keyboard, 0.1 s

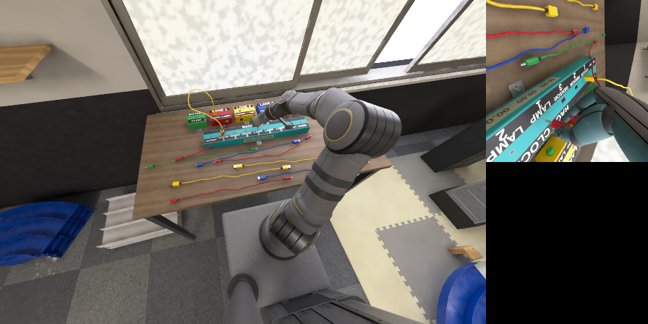R 73 541 548, 4 80 60, -96 20 -21, 0, tips 12 34 104, 13 55 106, 5 37 55. Base. Camera 626, 0 85 53, 100 0 0

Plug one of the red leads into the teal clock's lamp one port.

-
